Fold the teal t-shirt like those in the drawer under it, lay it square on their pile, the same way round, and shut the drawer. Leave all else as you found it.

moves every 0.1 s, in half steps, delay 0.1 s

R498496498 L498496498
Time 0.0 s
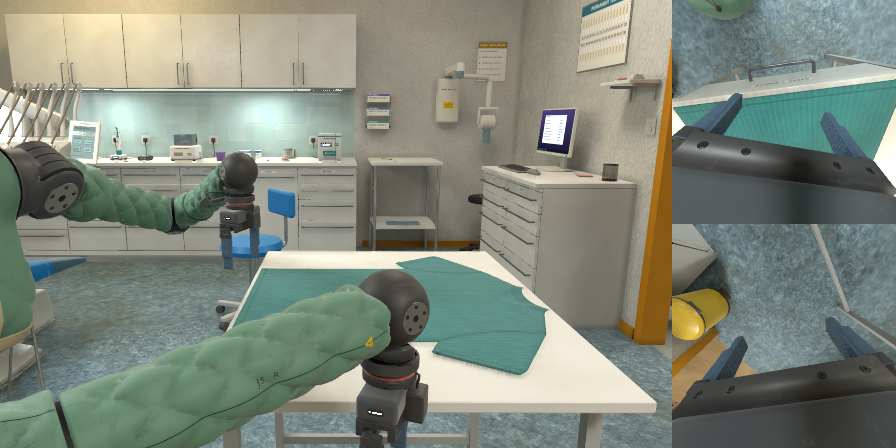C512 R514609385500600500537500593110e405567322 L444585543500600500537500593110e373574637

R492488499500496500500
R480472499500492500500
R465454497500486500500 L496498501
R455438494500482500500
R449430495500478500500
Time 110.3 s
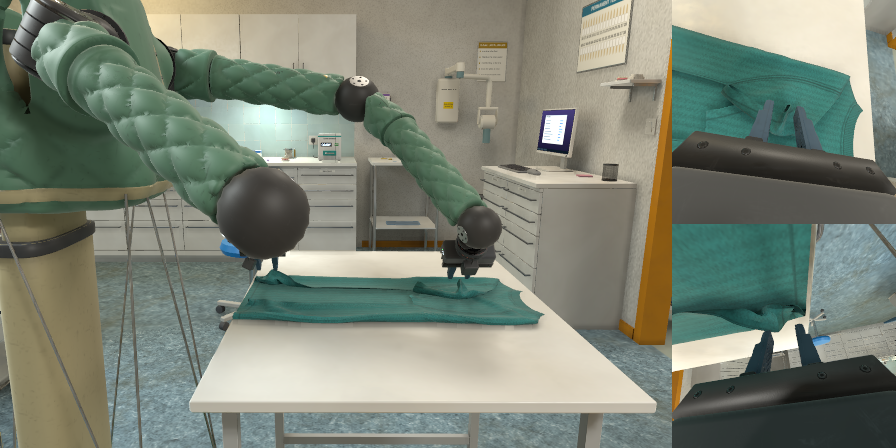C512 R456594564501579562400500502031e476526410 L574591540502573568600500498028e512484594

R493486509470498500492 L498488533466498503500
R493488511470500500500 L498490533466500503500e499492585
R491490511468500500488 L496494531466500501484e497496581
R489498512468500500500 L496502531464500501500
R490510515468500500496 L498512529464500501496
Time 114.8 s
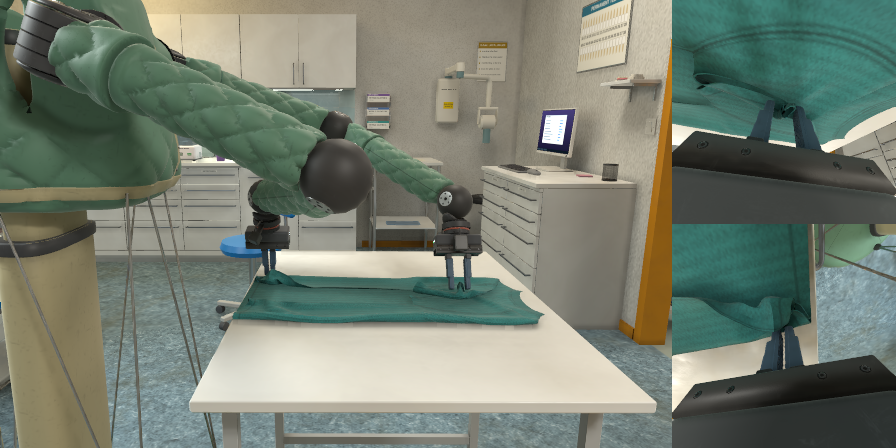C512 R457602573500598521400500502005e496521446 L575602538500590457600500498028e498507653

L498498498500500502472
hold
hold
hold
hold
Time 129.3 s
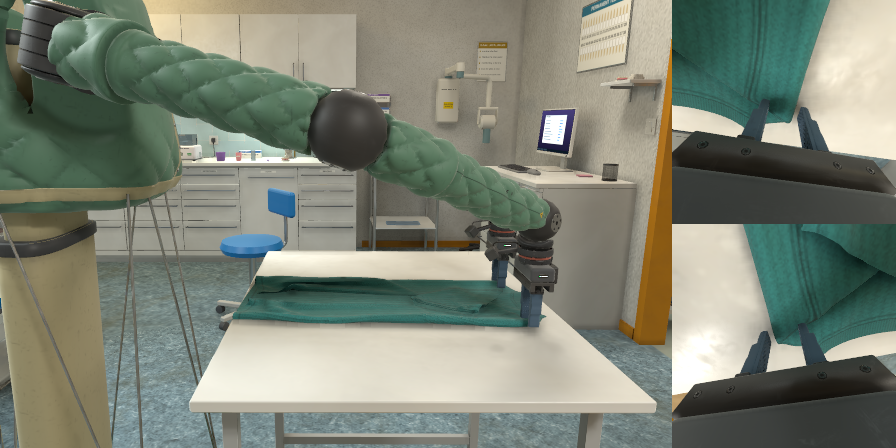C512 R602606497500600500505500600039e499503435 L606606561500600500505500600040e507504628

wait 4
R496496501 L496498501
R496498501 L496500501
R498502500 L496502501
R498502500 L498500502
R498502502 L498500502
R498500502 L498502500
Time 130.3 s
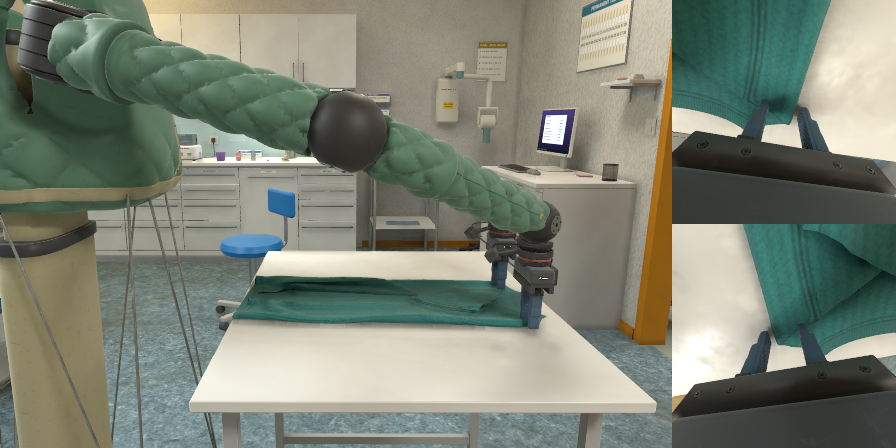C512 R602607497500600500505500600039e499504436 L606607561500600500505500600041e507504627

R496502503 L496502501
R496502501 L496502501
R498502500
hold
hold
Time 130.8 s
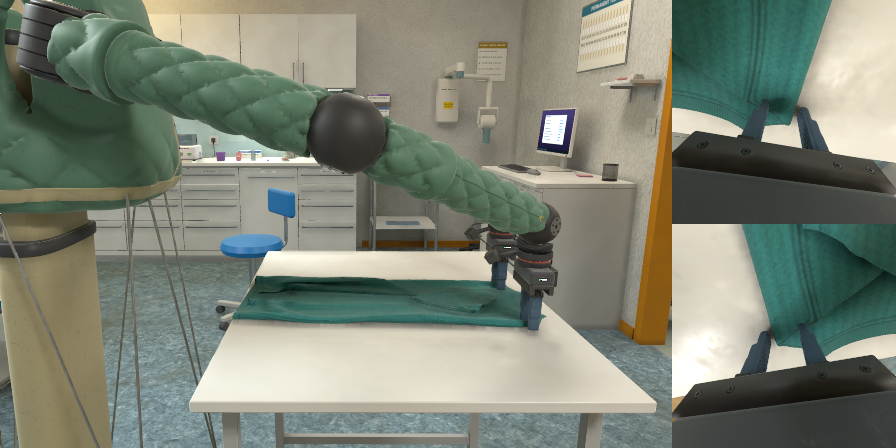C512 R602607497500600500505500600039e499504436 L606607561500600500505500600040e506505627

R496502501500502500496 L498502500500500498495
hold
R498502502498500500500
L496502501
R496502501498500500497 L496502501500500500496
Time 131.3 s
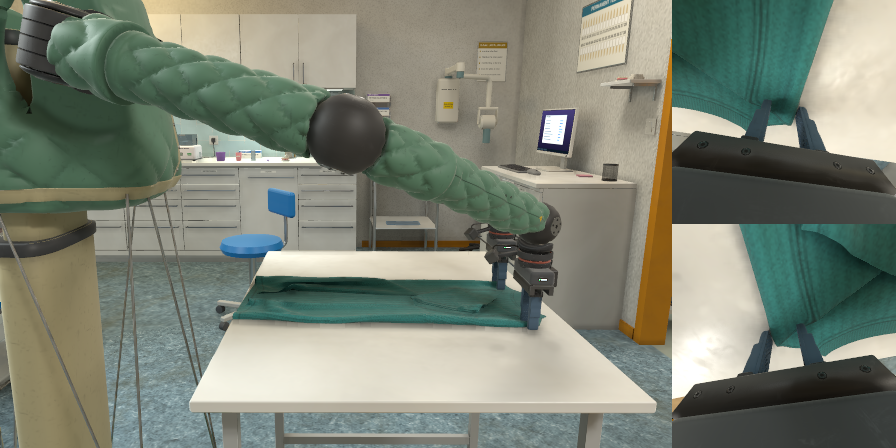C512 R602607498500600500506500600035e499505437 L606607560500600499505501600035e506505627

R496502501
L496502501502500500500
hold
hold
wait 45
R496502501500500498495 L496502501500500500496
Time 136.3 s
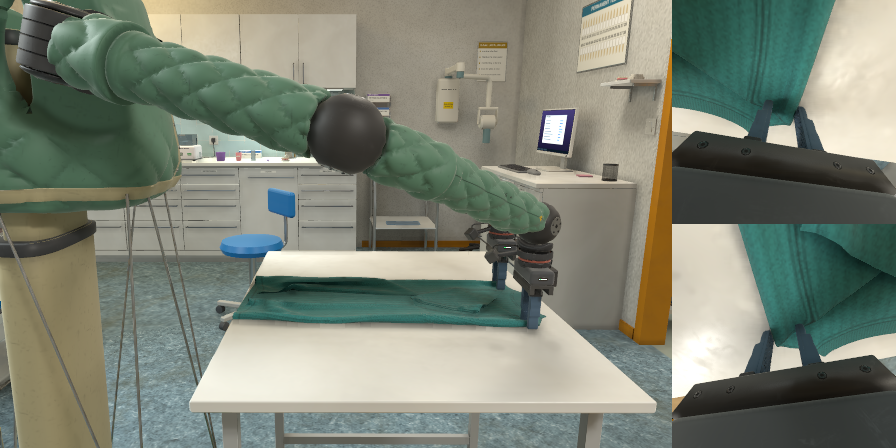C512 R602607498500600500506500600032e499505437 L606607560500600500505500600031e506505627

hold
R496502501
hold
R496502501498500500496 L498502500502500500496
hold
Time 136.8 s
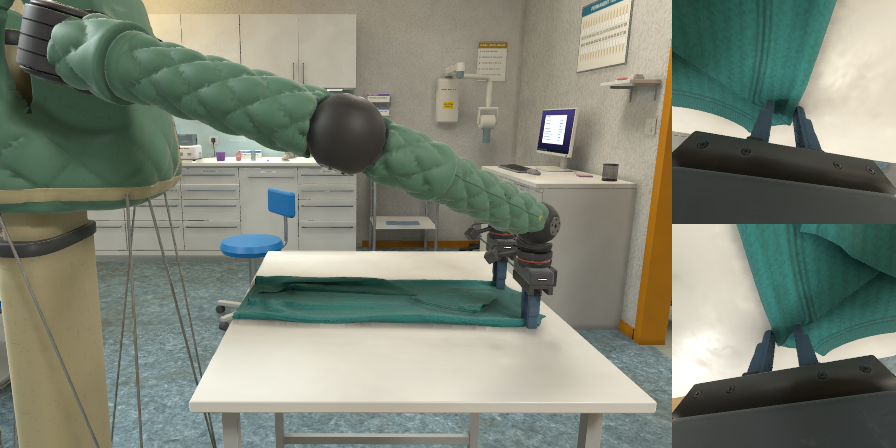C512 R602607498500600500506500600023e499505437 L606607560500600499505501600024e507505626

R498504500498500500496 L496502501500500500495
R498502502 L496502501
R496502503500500500496 L496502501502500500496
hold
R496502501500500500496 L496502501500500500496
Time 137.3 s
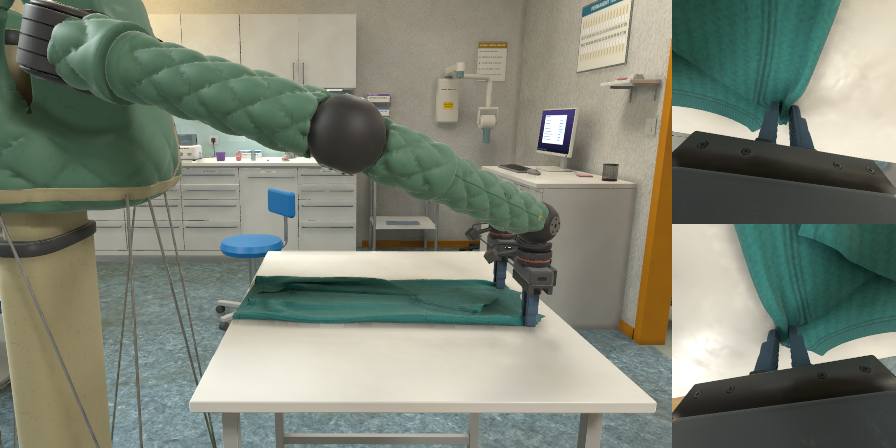C512 R602607499500600500506500600016e499505437 L606607559500600500505500600015e507505626

hold
R496502501498500500497 L496502503500500498497
L498502500
R498504500498500500497 L498502500502500500497
R498504502
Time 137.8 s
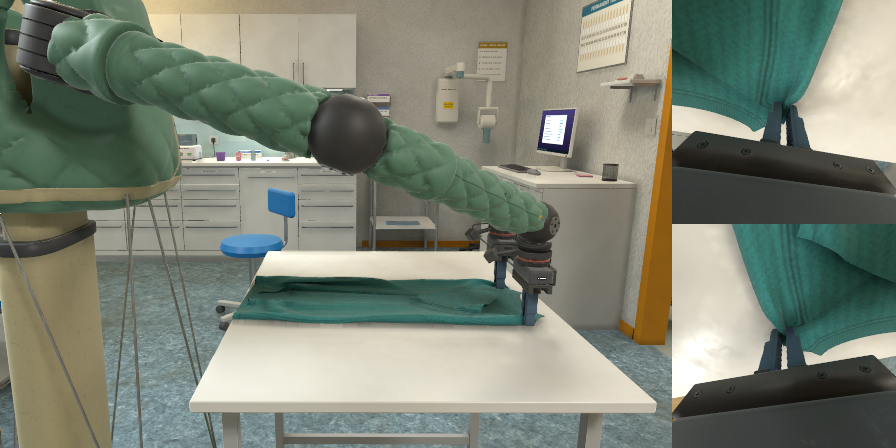C512 R602607499500600500506500600005e500505438 L606607558500600499505500600004e507505625

R496502503 L496504501
L496502501
L496502501
R496502503500500498490
hold
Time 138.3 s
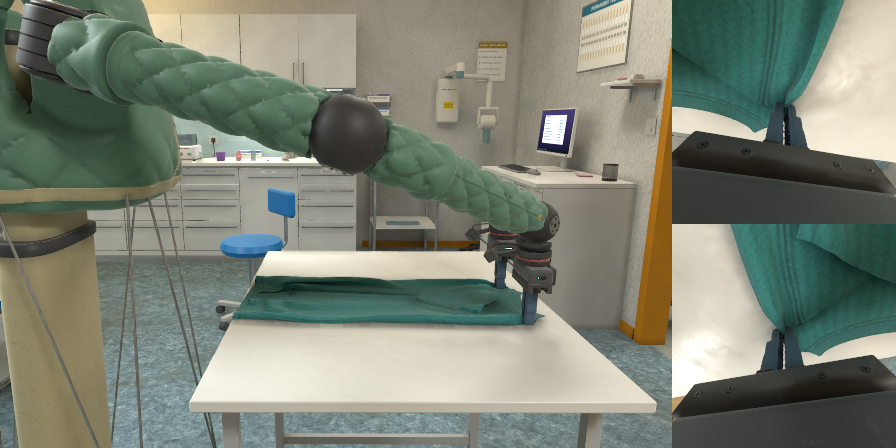C512 R602607500500600500506500600004e500505438 L606607558500600500505500600004e507505625

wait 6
L496500501
hold
L498502502
hold
L496502503
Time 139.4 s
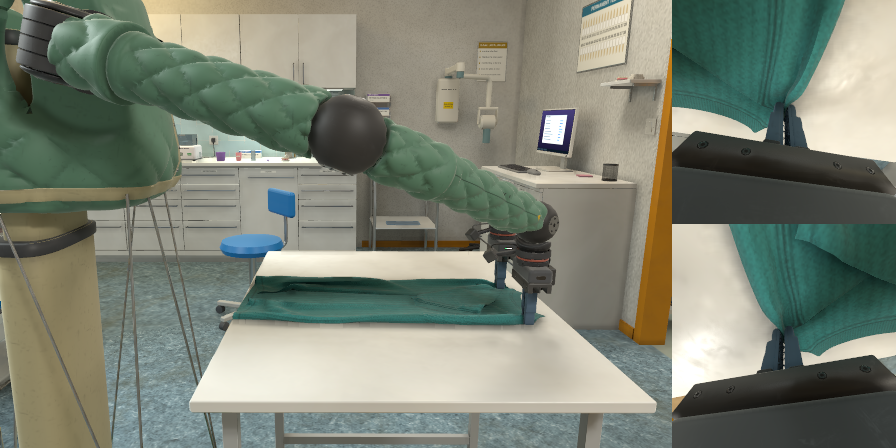C512 R602607500500600500506500600004e500505438 L606607558500600500505500600004e507505625

hold
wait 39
R490488499500500498500 L490488503499500496500
R484470500499500494500 L482470504499500494500
R478450499499500492500 L476450505499500490500
R470434502499500490500 L471436506500500488500
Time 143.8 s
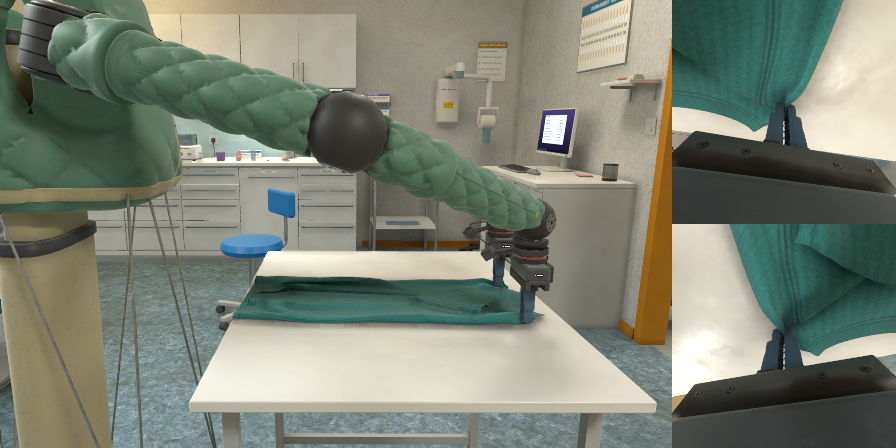C512 R600604500503600500506500600004e498501431 L604603558503600500505500600004e506501633

R466430501498500488500e494470469 L465432507500500488500e497468539
R466434501498500488500e494470473 L462432505498502488500e497468537
R464438501499500490500e492474473 L460438505499500490500e493472535
R460442503499500490500e490478471 L458444506499500490500e492476533
R456444502498500488500e486480468 L456444506498500488500
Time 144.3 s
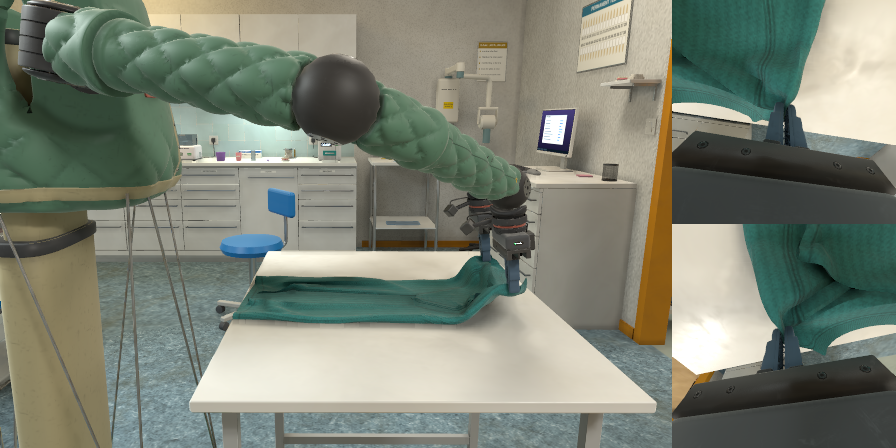C512 R591586500514599499506500600004e493490417 L594586559515599499506500600004e504489650

R454444502498500488500e486478470 L452444506500500488500
R452446504498500488500 L452446504500500488500
R450444505500500488500 L450446505498500488500
R450448503500500488500 L448448507498500488500
R450448503498498488500 L446448507498500488500
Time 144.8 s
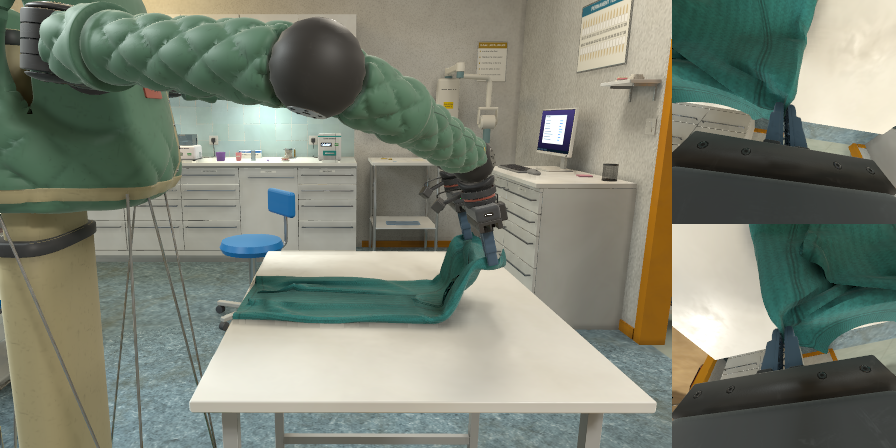C512 R579572500526596499506500600004e487483404 L582572561527596498506500600004e499480664

R448450503498498488500e487482480 L448452505498498488500e489482524
R446454503498500488500e487482480 L448454505500498488500e489480522
R442456506498500488500e485488482 L442456506500500488500e489486524
R442460504498500488500e485492482 L440462506498500488500e485494526
R440464504498500488500e485494482 L438464506498500488500e485492524
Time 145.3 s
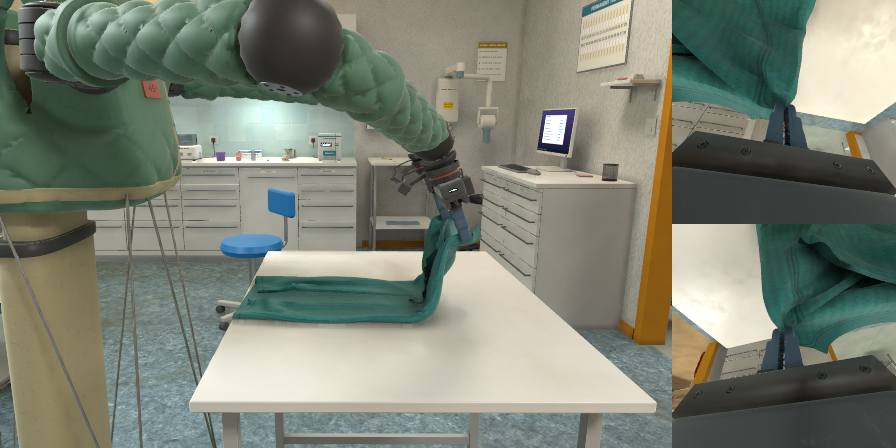C512 R564559501538593498505500600004e480477395 L567560562539592498505500600004e493474675

R438468504498500488500e485496482 L436470507500500488500e485494524
R436470505498500488500e486498484 L436472507500500488500e488498518
R434474505498500488500e486500486 L436474505500500488500e489502520
R434476507498500488500e488502485 L434474505498500488500e486500518
R432476505498500488500e486504484 L430476507498500488500
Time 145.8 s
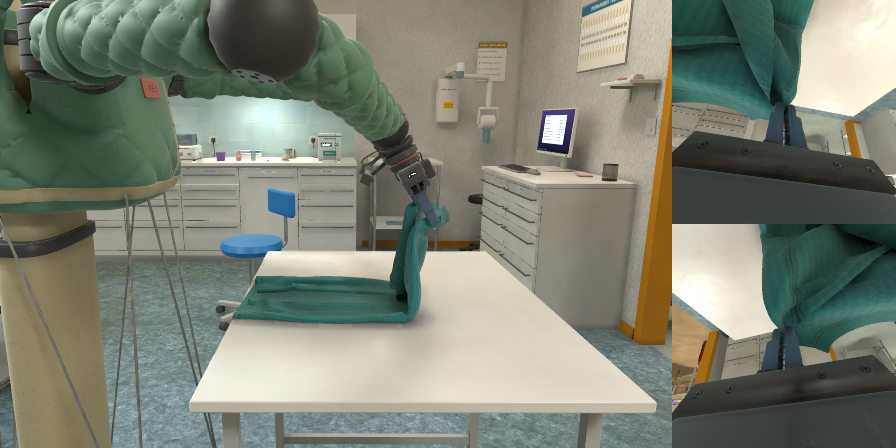C512 R547552502549587497505500600004e474475388 L550552563550587498505500600004e488472683

R434474505498500488500e488502487 L434476507500500488500
R436474505498500488500e491502491 L436476507501500490500
R446480505499500490500e496504497 L446482503499500492500
R462486503499500494500e498504498 L460486503499500492500
R480492503 L480492503
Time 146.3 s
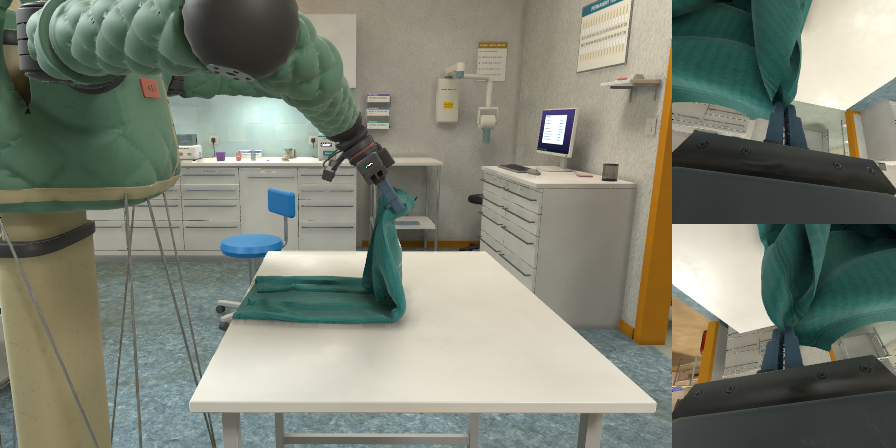C512 R531546503558582497505500600004e471475385 L534546564558581497505500600004e484471687

hold
R498498500
hold
hold
hold
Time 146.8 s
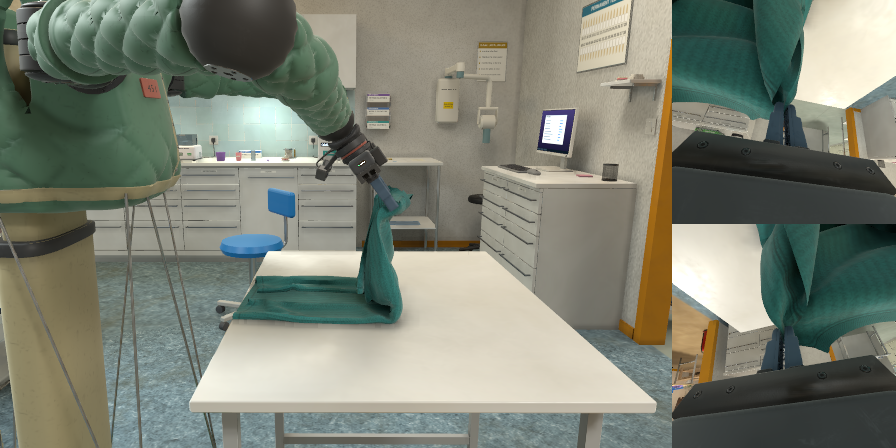C512 R530546503558581497505500600004e471475385 L533546564559581497505500600004e484471687

L494498503
R496498501
hold
hold
L498496500
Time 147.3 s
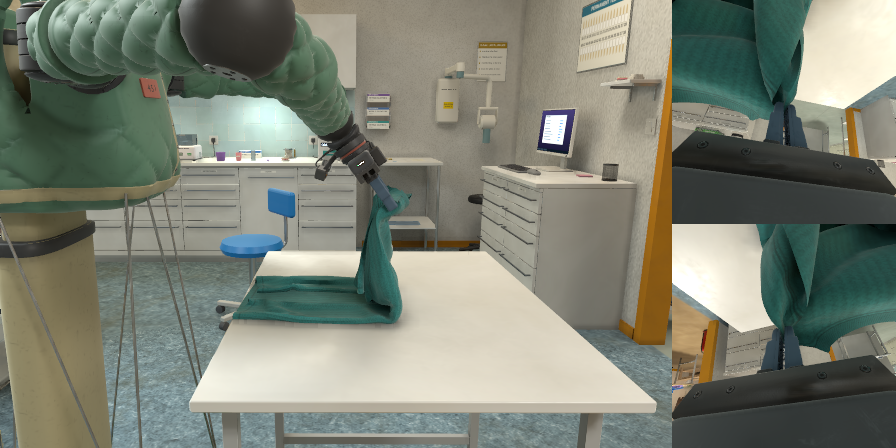C512 R529546503558581497505500600004e470475385 L532546565559581497505500600004e484471687

hold
hold
hold
hold
hold
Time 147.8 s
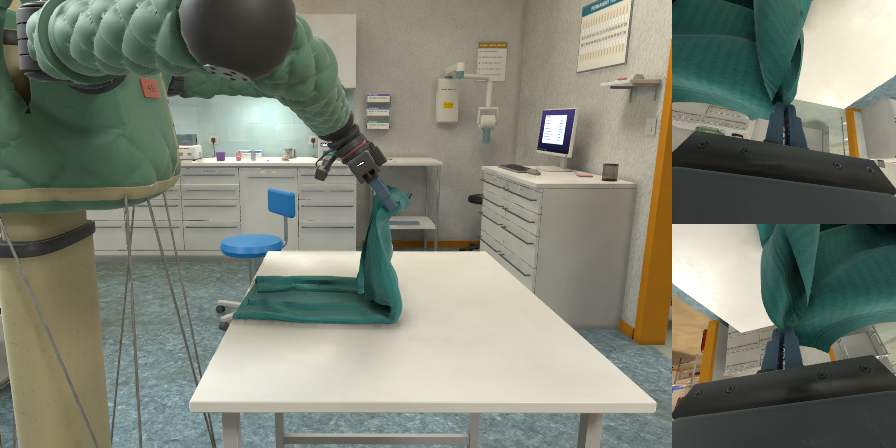C512 R529546503558581497505500600004e470475385 L532546564559581497505500600004e484471687

hold
hold
hold
hold
hold
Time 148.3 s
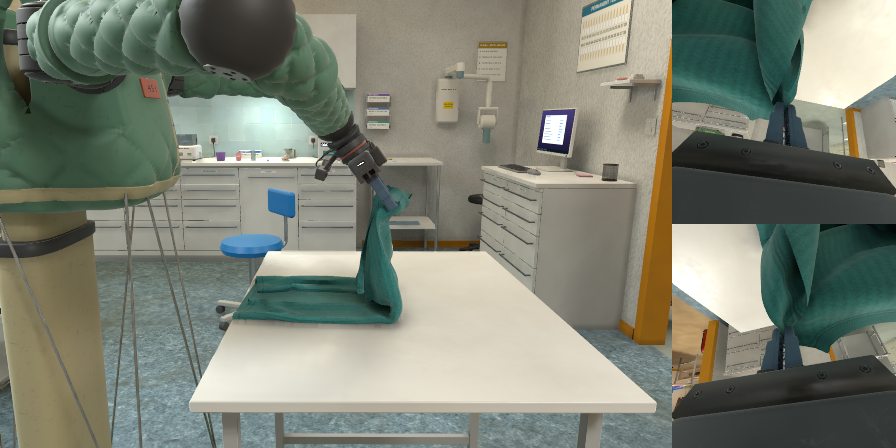C512 R530546503558581497505500600004e470475385 L532546564559581497505500600004e484471687

hold
hold
hold
hold
hold
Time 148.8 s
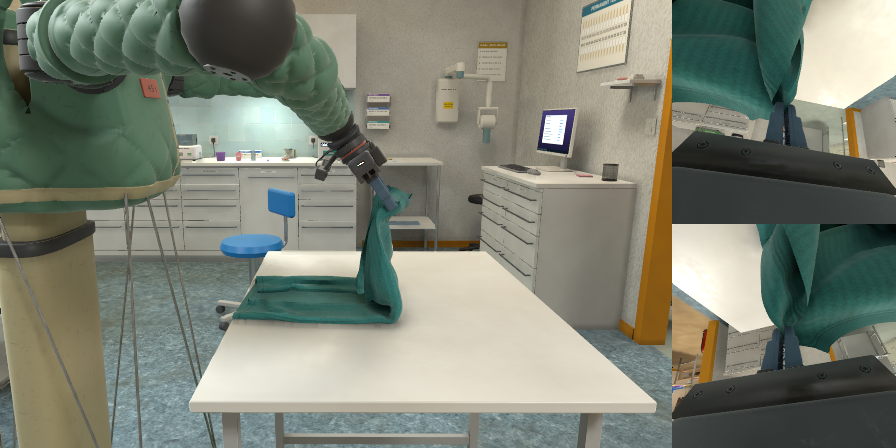C512 R529546503558581497505500600004e470475385 L532546564559581497505500600004e484471687

hold
L498498502
R500496502 L500498502
L500498502 B499500500
R502498502 L502496502 B498499500
R504498501 L502496502 B497499500
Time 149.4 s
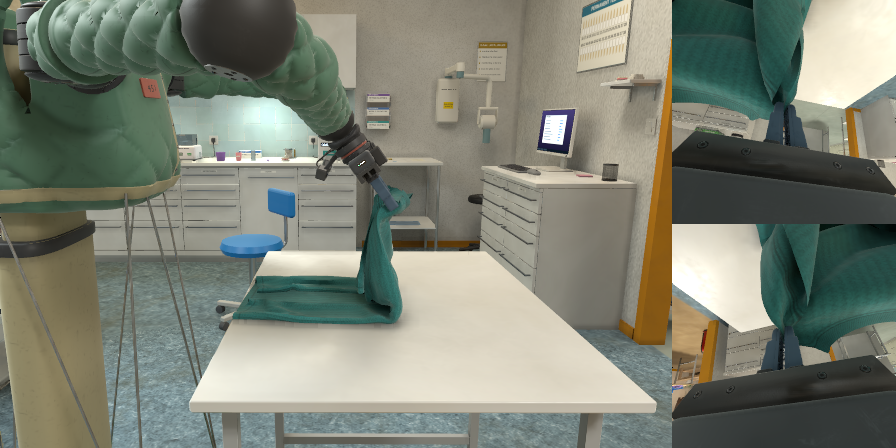C512 R530546503558581497505500600004e470475385 L533546565559581497505500600004e484471688

R504496501 L504496501 B496499500
R504496503 L506498503 B495499500
R509496505 L509498505 B495498500
R511498505 L509496505 B494498500
R511498505 L511496505 B494498500
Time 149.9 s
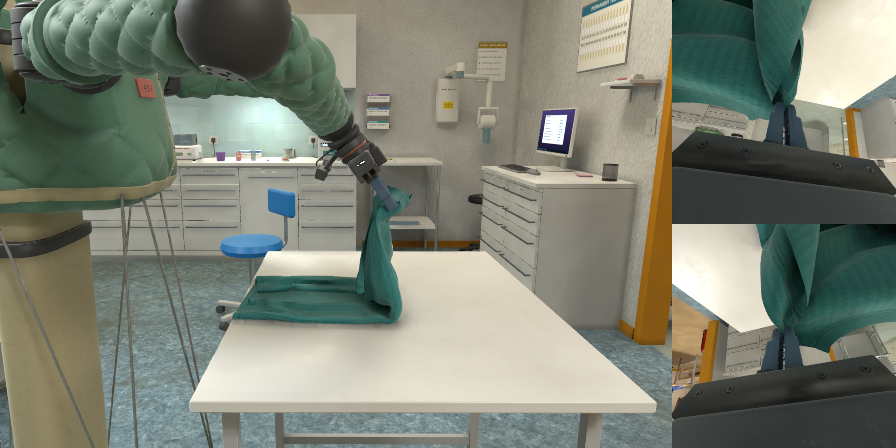C512 R530546503558581497505500600004e469475385 L533546565559581497505500600004e480471687

R511496505 L513498504 B493498500
R513496504 L513498504 B492498500
R515498504 L513496504 B491497500
R515496506e514498514 L515496506 B491497500
R515496506e514496512 L517496506 B491497500
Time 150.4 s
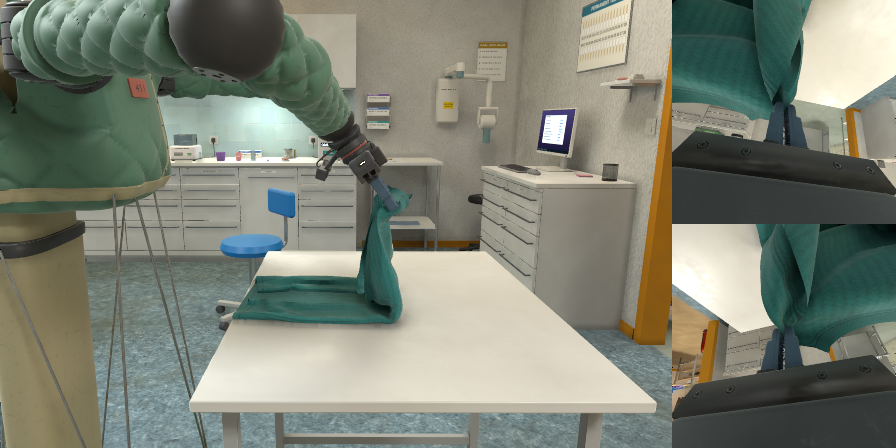C512 R530546503558581497505500600004e466475386 L533546565559581497505500600004e476471687

R519496508 L519498508 B490497500
R521498507 L521498507 B489497500
R519496508 L519496508 B489496500
R519496508 L519496508 B488496500
R523498507 L521496507e505496493 B488496500
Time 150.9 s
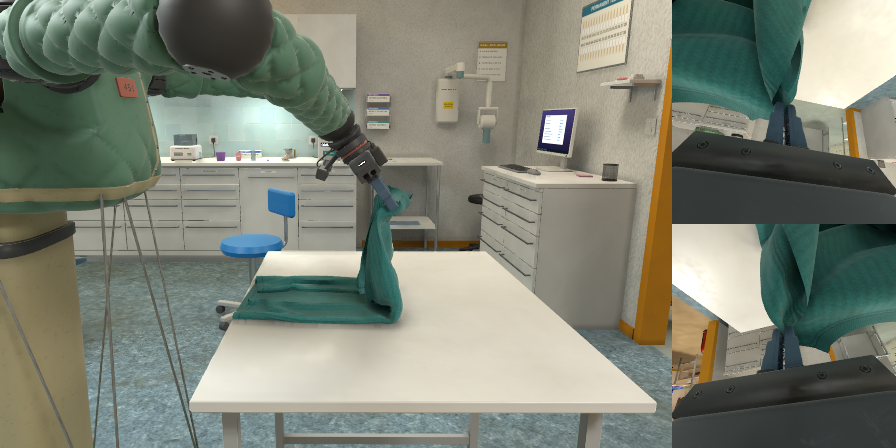C512 R530546504558582497505500600004e463475387 L533546565559581497505500600004e469471685

R523496507500500498500 L521496507 B488496500
R525496507 L525496507 B487496500
R523498509 L525498509 B486496500
R525496509e519500524 L525496509 B486496500
R525496509e519496522 L525496509 B485496500
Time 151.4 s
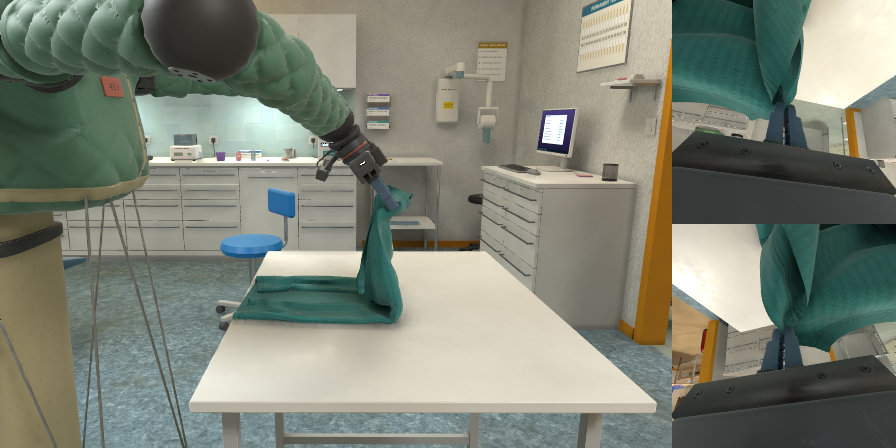C512 R530546504558581497505500600004e459475388 L533546565559581497505500600004e462470683

R525496509 L525496509 B485496500
R528496510 L528498510 B485495500
R528496510 L530498510e509500489 B485495500
R529498508 L529496508e510494487 B484495500
R531498508 L529496508e510498487 B484495500
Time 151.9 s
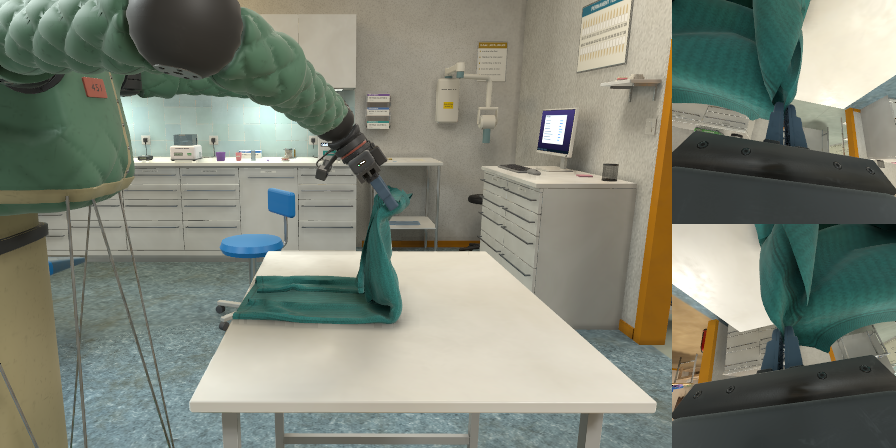C512 R530546504558581497505500600004e454474390 L533546565559581497505500600004e454469680

R529496508 L527496508 B484495500
R530496510 L530496510 B484495500
R530496510 L532496510 B483495500
R530496510 L532496510 B483495499
R532496510e520502528 L532496510 B483495499
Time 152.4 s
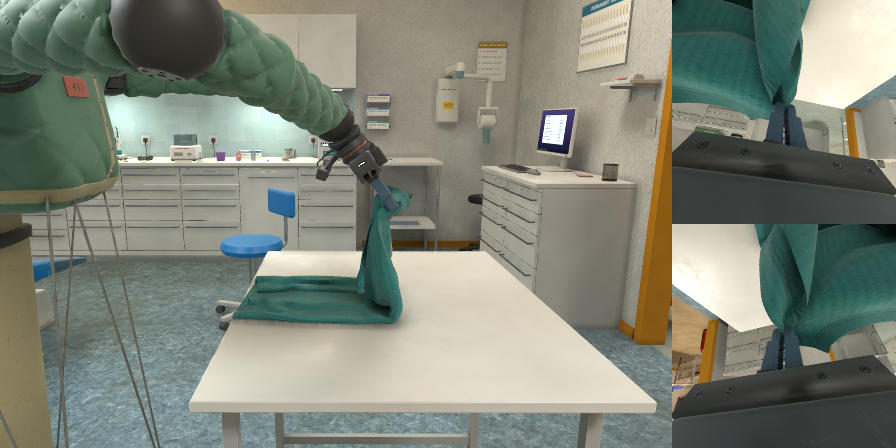C512 R530546504558581497505500600004e448475392 L533546565559581497505500600004e446469677

R531496508e520498528 L529496508 B484495500
R531498508 L532496510 B483495500
R529498508 L532496510e514500482 B483495500
R530496510 L532496510 B483494500
R529494508 L529494508 B484494500
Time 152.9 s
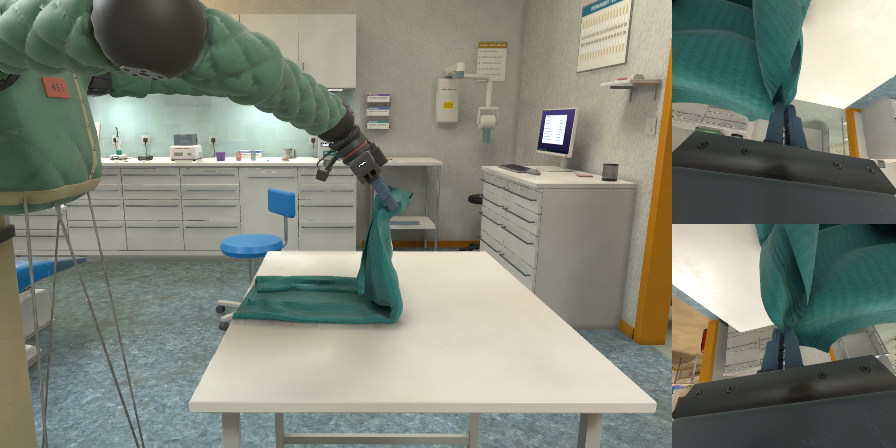C512 R530546504558581497505500600004e443474394 L533546565559581497505500600004e438469672

R529498508 L527498508 B484495500
R529498508 L529496508 B484495500
R532498510 L532498510 B483495500
R529494508 L530496510 B484496500
R527494508e518504532 L527496508e515502480 B484495500
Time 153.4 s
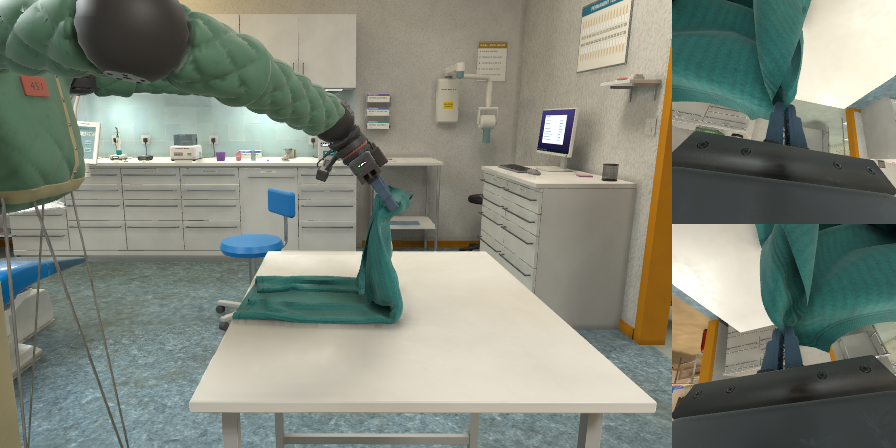C512 R530546504558581497505500600004e437475397 L533546565559581497505500600004e430469668

R527494508e518502532 L525496509 B485495500
R527496508 L527496506 B485495500
R529498508 L529496506 B485496500
R527498506 L527496506 B485496500
R525496507 L523496509 B486495500
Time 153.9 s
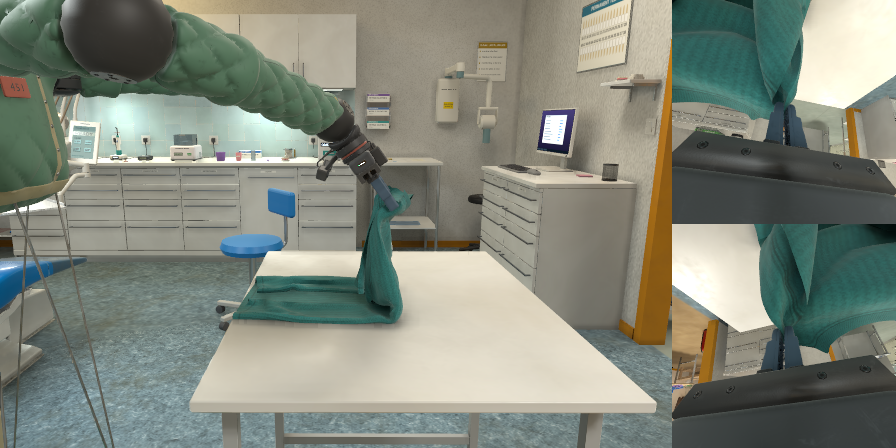C512 R530546504558581497505500600004e432475400 L533546565559581497505500600004e423469664

R523496507 L523496509 B486495500
R521496505 L523494505e517504476 B487496500
R523496505 L523496505e520502471 B487496500
R523496507 L523496505 B488496500
R521498505 L521498507 B488497500
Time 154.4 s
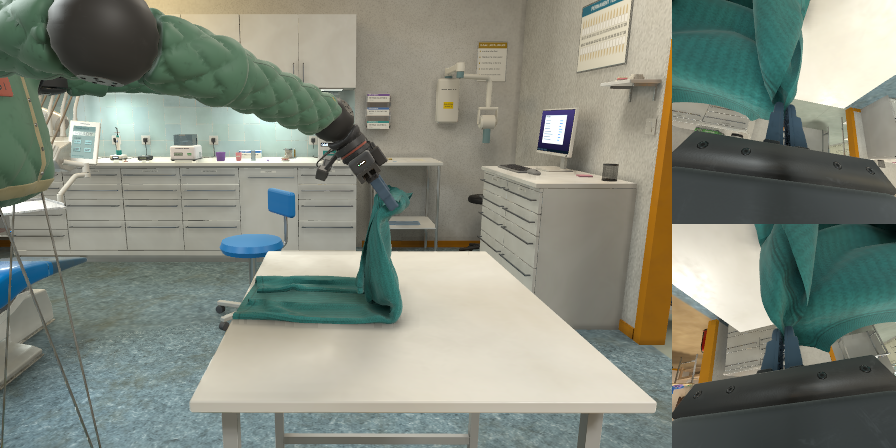C512 R530546504558581497505500600004e427476403 L533546565559581497505500600004e418469659

R519496506e514506532 L519494506 B489497500
R519496506e514502532 L517496506 B489497500
R519494504e514506532 L519496506 B489497500
R514496502 L517496504 B490497500
R515496504 L517494504 B491497500
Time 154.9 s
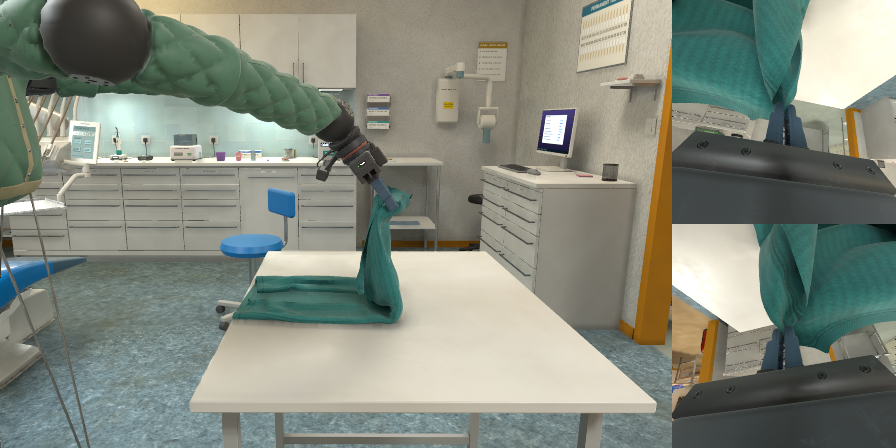C512 R530546504558581497505500600004e423475406 L533546566559581497505500600004e413469656

R514498502 L512498502 B492497500
R514496502 L512498502 B492497500
R512496502 L512496500 B493498500
R508496503 L510494501 B494498500
R508496503 L508496503 B494498500
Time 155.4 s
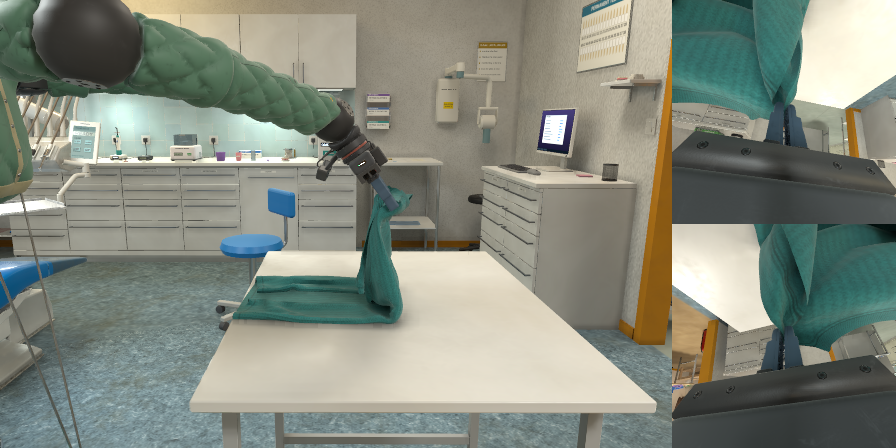C512 R530546504558581497505500600004e420476408 L533546566559581497505500600004e410470653

R508498501 L506498503 B494498500
R506496499 L504496501 B495499500
R504496499 L504496499 B496499500
R502496500 L504496499 B497499500
R502496500 L502496500
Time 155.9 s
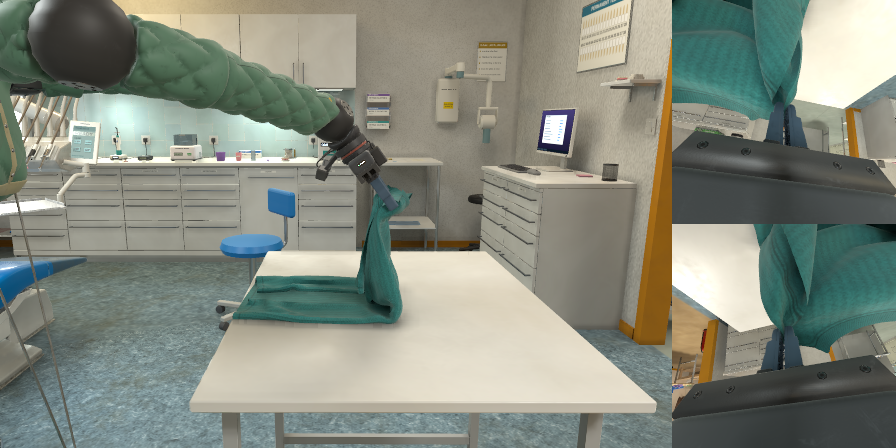C512 R530546504558581497505500600004e418476409 L532546566559581496505500600004e408470651

R502496498 L502496500 B499499500
hold
hold
hold
hold
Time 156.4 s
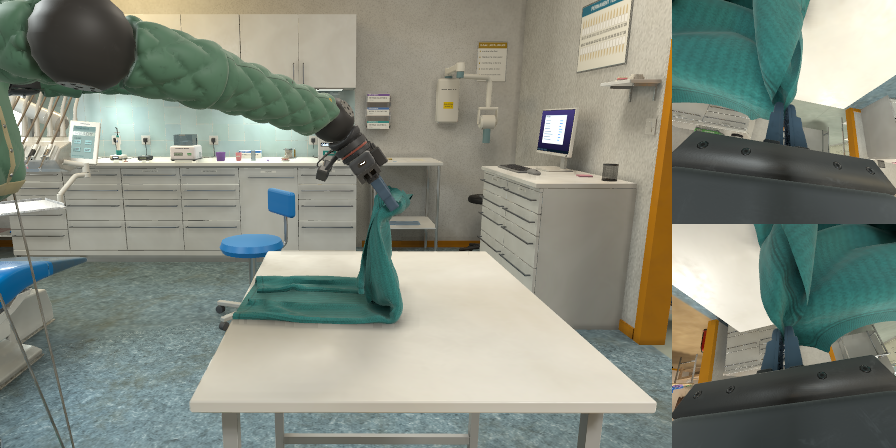C512 R530546504558581497505500600004e418476409 L533546566559581497505500600004e408470651

hold
hold
hold
hold
hold
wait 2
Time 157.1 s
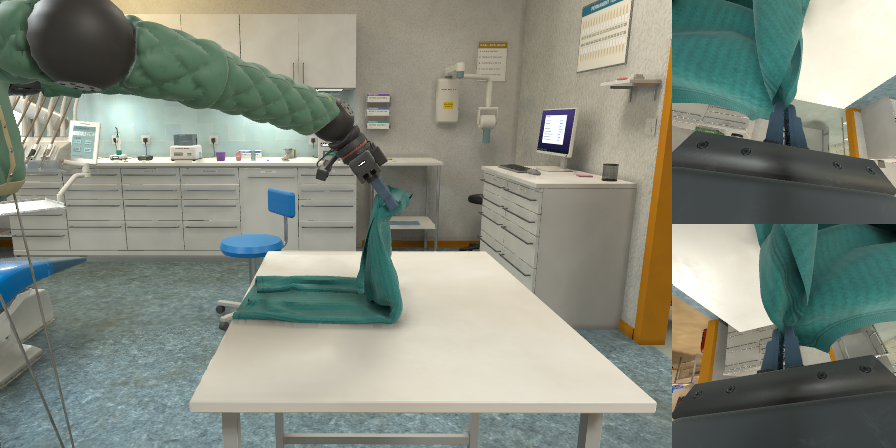C512 R530546504558581497505500600004e418476409 L533546566559581497505500600004e408470651

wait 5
R486488498499500496500 L485488496499500496500
R471478498499500492500 L473478496501500492500
R457468498500500486500 L459466497500500486500
R445464497500500482500 L447460495500500484500
R439474498498500482500e489500477 L441470496500500484500e484506528
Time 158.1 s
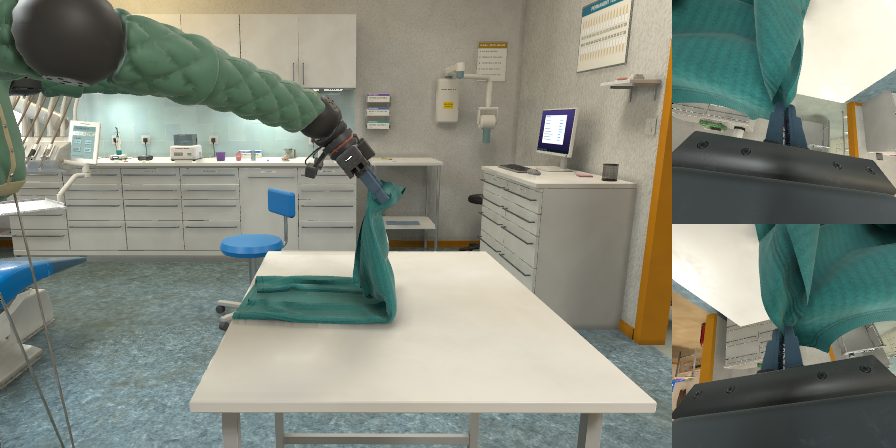C512 R522540504566575497505500600004e415475402 L525541565566575497505500600004e403469658

R437488500498500484500e492504483 L439486496500500484500e483510524
R437504500498500486500e492516485 L439504500498500486500e483520522
R440514502500500488500e492526487 L440514502498500486500e481530523
R439518500500500488500e492526489 L437516500500500488500e483532520
R437520500498500488500e493526491 L437518500500500488500e484532518
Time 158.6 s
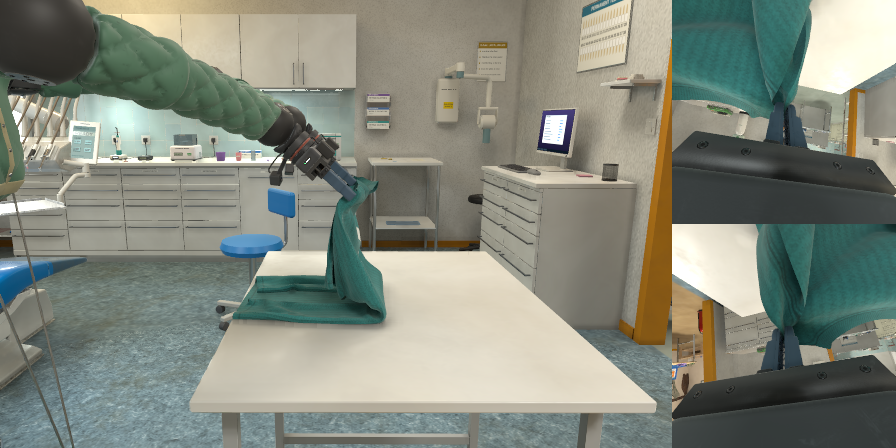C512 R506542505576565496505500600004e412477394 L509542566576565496505500600004e395473668

R438520502498500488500e495530495 L439520500498500488500e482536517
R442522502498500488500e496532497 L442524502498500488500e484536514
R443530500499500490500e496534499 L444528501501500490500e485534512
R446534501499500492500e496534501 L446534501501500492500e489536508
R448540501499500494500e496536503 L448540501499500492500e489536508
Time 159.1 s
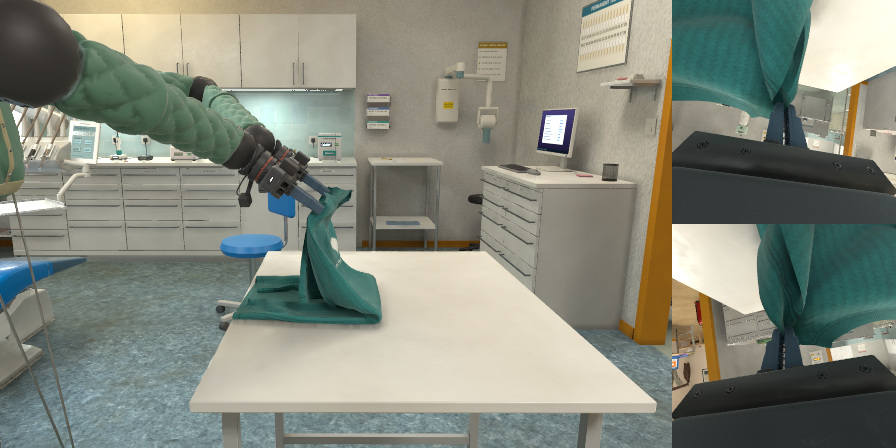C512 R490549505582557496505500600004e409484391 L493549566582557496505500600004e388481674

R452542500499500494500e496540503 L452540500499500494500
R452544500499500494500e497540506 L452542500501500494500
R452544500499500494500e497540508 L452544500501500494500
R454544502501500492500e497540508 L452546500499500494500
R456548502e497540510 L458546502499500494500
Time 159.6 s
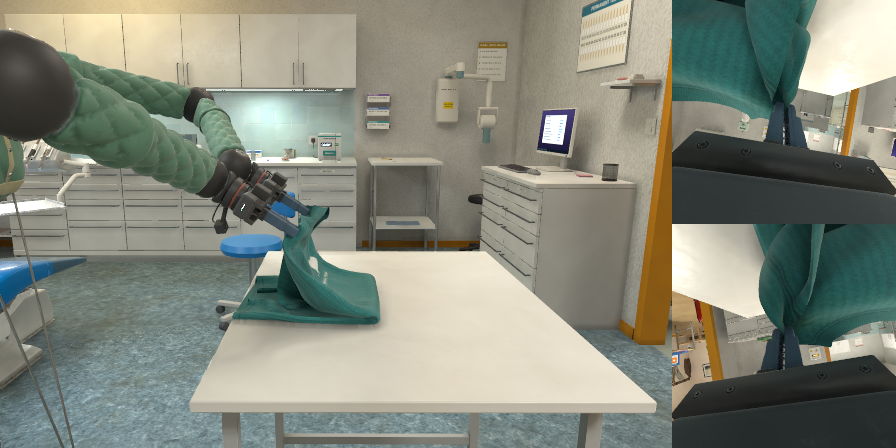C512 R477562506585552496505500600004e408493391 L480562567585552495505500600004e383490677

R460548501499500494500e498540512 L462548501501500494500
R464550499e496544513 L464552499501500494500
R469556498499500496500e496544513 L467556498499500496500
R474558499e498538514 L474556499
R476558499500500498500e496540517 L476558501500500498500
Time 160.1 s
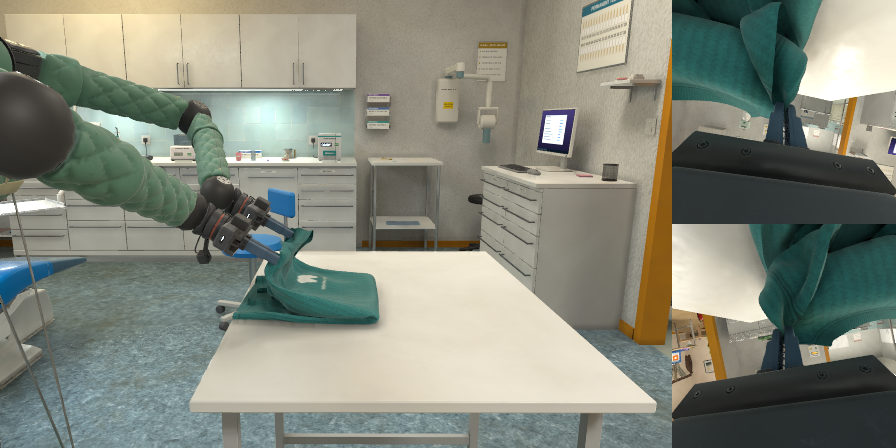C512 R468577507587549496505500600004e406504393 L472577567587549495505500600004e380500677

R476560499e494544515 L476560499
R476558499500500498500e494542517 L476558499500500498500
R478558499e496538519 L478556499502500498500
R482546498500500498500 L482546498502500498500
R486532498 L486532498500500498500
